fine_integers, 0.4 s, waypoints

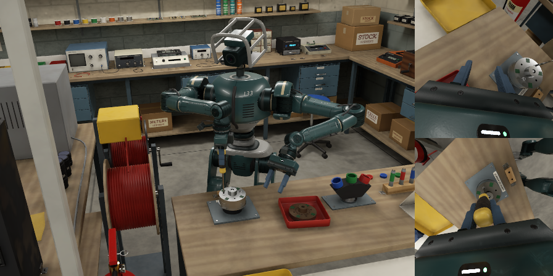R 490 44 246, 0 0 -100, -98 -18 0, 29. L 492 248 154, 66 -25 -70, -35 -94 0, 52. Base. Camera 1789 441 962, -86 -30 -42, -32 95 -3
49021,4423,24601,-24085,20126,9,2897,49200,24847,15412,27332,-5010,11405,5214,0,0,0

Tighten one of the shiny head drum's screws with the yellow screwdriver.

48779,4548,24198,-11855,29078,-3,0,49250,24852,15404,27332,-5011,11400,5214,-4,10,-2
